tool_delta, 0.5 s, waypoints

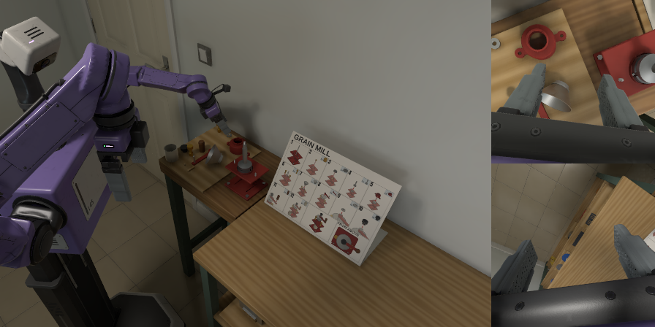R -217 484 525, 0 100 0, 7 0 100, 94. L -87 877 1241, 44 89 11, 24 0 -97, 64. Base. Camera 1085, 0 66 75, 100 1 0

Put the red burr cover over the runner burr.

R500500500 L496428591503507494504 B500500500
